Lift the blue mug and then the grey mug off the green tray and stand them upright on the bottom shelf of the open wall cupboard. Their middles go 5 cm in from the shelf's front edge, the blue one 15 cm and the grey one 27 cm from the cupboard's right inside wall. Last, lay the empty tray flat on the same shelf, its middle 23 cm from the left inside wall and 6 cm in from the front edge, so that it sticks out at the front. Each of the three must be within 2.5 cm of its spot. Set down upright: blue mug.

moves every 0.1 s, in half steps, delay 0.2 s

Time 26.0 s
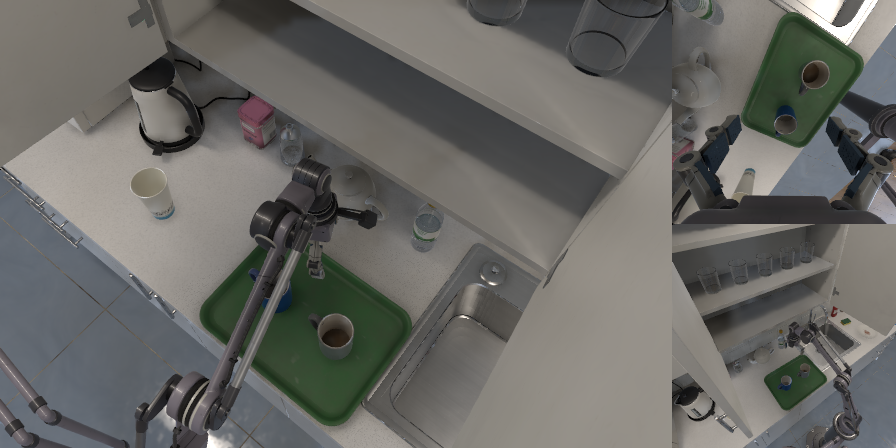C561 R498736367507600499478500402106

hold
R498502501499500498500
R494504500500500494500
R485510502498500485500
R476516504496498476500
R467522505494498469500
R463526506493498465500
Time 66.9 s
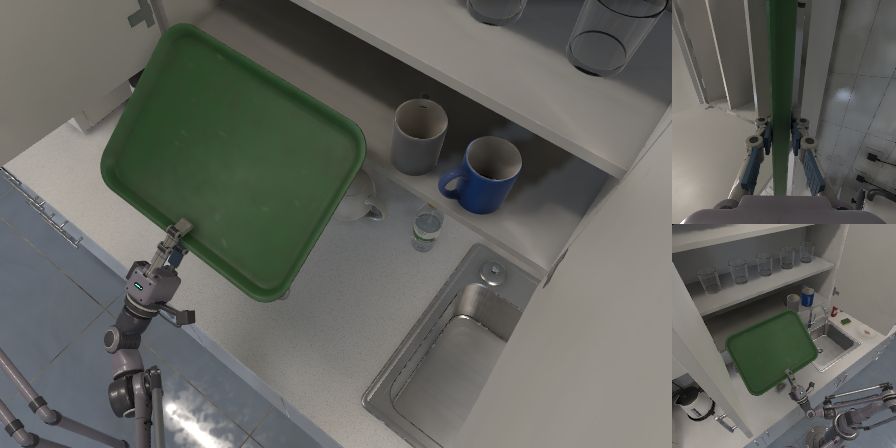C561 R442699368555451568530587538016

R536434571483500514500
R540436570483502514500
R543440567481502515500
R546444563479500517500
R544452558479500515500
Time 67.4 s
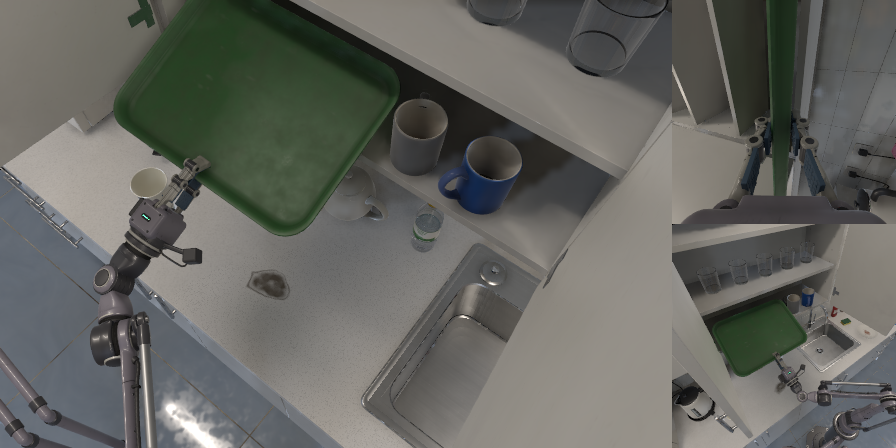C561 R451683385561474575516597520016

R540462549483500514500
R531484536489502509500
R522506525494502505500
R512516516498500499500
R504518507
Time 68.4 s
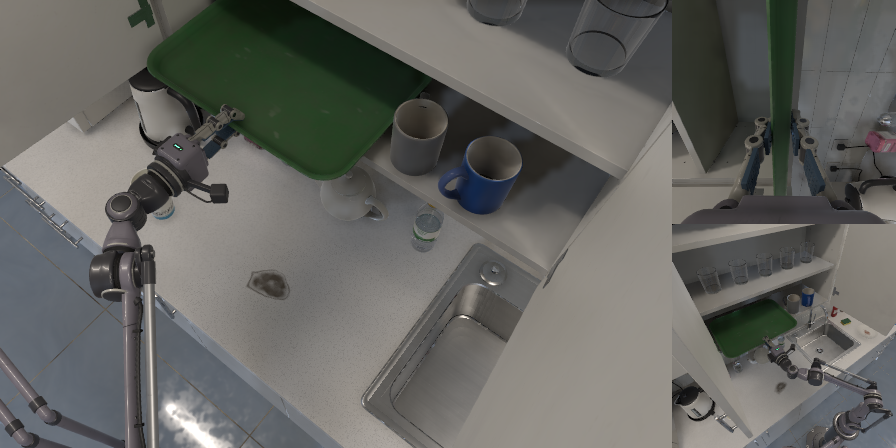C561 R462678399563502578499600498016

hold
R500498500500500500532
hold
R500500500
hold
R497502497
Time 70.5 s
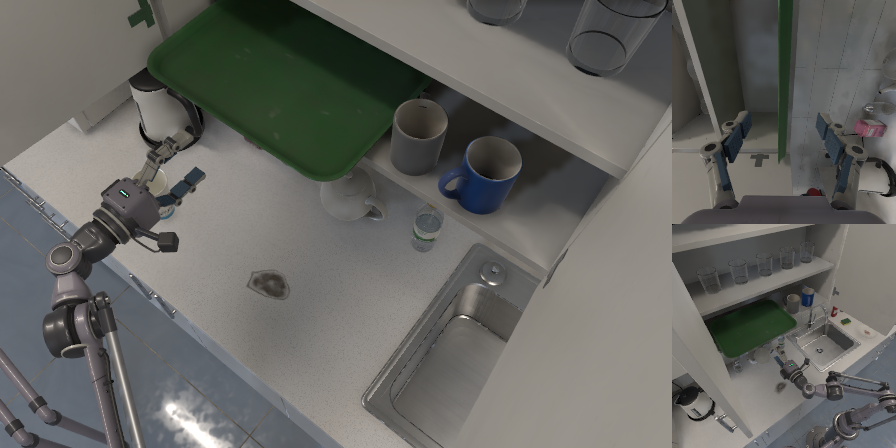C561 R446677379562502578499600498085

hold
R499500502
hold
hold
hold
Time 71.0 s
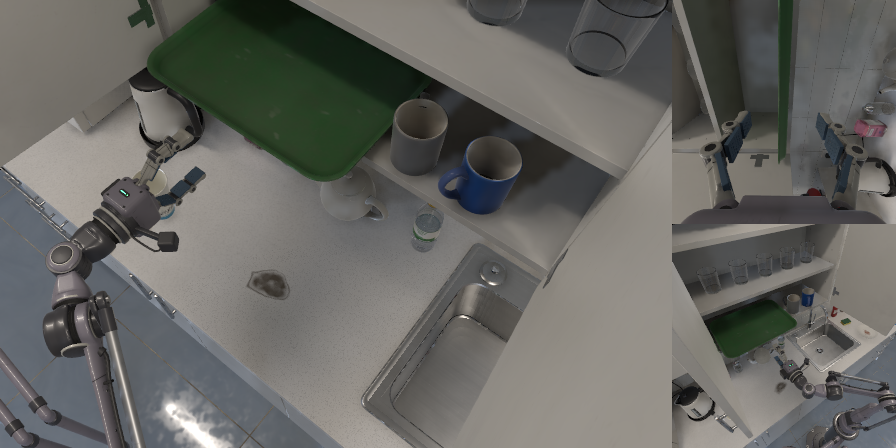C561 R446677379562502578499600498085

hold
hold
hold
hold
hold
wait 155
done
